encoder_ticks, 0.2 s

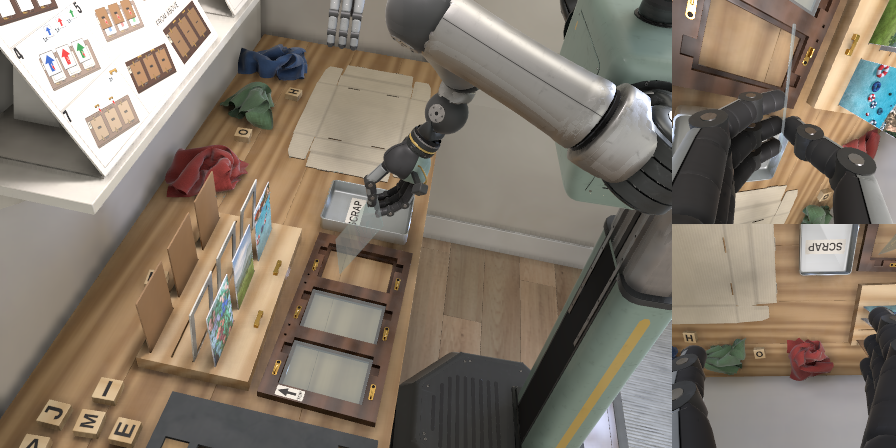R joints 142 36 -134 100 -75 37 53, 530 -281 408, 0 0 -100, 0 100 0, 126, tips 0 -75 145, 23 74 147, 0 74 147, -23 74 147. L joints 111 -12 -120 119 -70 -13 52, 414 -21 170, 42 10 -90, 88 21 43, 0, tips 0 7 144, 23 -7 146, 0 -8 146, -23 -8 146. Torso joints 790. Base. Camera 414 912 963, 6 -73 -68, -99 -15 8
3662,2459,521,3184,1194,2474,2646,126,0,-75,145,23,74,147,0,74,147,-23,74,147,3311,1910,682,3397,1247,1896,2636,0,0,7,144,23,-7,146,0,-8,146,-23,-8,146,790,0,0,2048

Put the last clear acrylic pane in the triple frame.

3662,2459,521,3184,1194,2474,2646,126,0,-75,145,23,74,147,0,74,147,-23,74,147,3292,1912,665,3383,1261,1875,2626,0,0,-6,138,23,2,142,0,1,143,-23,0,143,790,0,0,2048
